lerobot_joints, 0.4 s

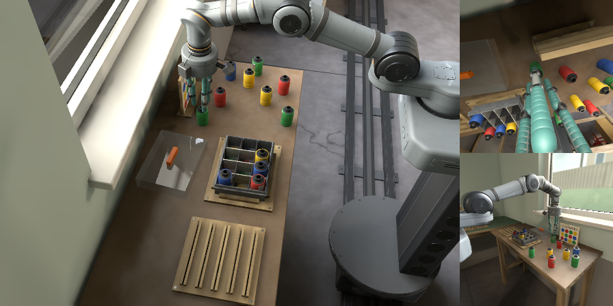R joints 2 -3 64 45 -24 84 -53, 724 2 94, 1 0 -100, 50 -87 1, 34. Torso joints 740. Base. Camera 473 953 1046, 11 -63 -77, -98 -18 1
{"j1.pos": 1.7, "j2.pos": -2.5, "j3.pos": 63.8, "j4.pos": 45.2, "j5.pos": -24.3, "j6.pos": 83.7, "j7.pos": -52.9, "grip.pos": 26, "t1.pos": 740.2, "forward.pos": 0.0, "left.pos": 0.0, "turn_left.pos": 0.0}

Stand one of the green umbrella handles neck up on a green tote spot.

{"j1.pos": 1.7, "j2.pos": -2.5, "j3.pos": 64.8, "j4.pos": 45.7, "j5.pos": -23.6, "j6.pos": 81.8, "j7.pos": -52.2, "grip.pos": 22, "t1.pos": 740.1, "forward.pos": 0.0, "left.pos": 0.1, "turn_left.pos": 0.0}
